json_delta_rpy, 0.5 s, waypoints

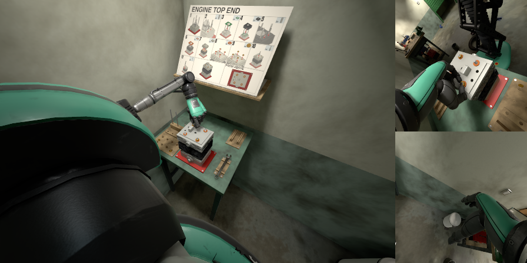R 378 -440 493, 0 0 -100, 100 0 0, 96, tips 15 -12 123, 21 106 124, 4 106 125, -13 107 122, -28 104 102. L 411 405 186, 0 0 -100, 34 94 0, 3, tips 18 -34 106, 18 -58 108, 7 -45 63, -10 -42 56, -22 -41 51. Base. Head 43 45. Camera 64 55 640, 51 48 -71, 68 -73 -1

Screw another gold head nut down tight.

{"right": {"position": {"x": -0.1, "y": 0.3, "z": 0.1}}, "left": {"position": {"x": 0.0, "y": 0.0, "z": -1.2}, "rotation": {"roll": 0.0, "pitch": -0.1, "yaw": 0.3}, "grip": 0.11, "thumb": {"thumb_x": -0.1, "thumb_y": 4.8, "thumb_z": 0.4}, "index": {"index_x": -0.9, "index_y": -6.3, "index_z": -1.1}, "middle": {"middle_x": 0.0, "middle_y": 2.0, "middle_z": 7.0}, "ring": {"ring_x": 0.0, "ring_y": 2.0, "ring_z": 6.0}, "little": {"little_x": 0.0, "little_y": 2.0, "little_z": 5.0}}}
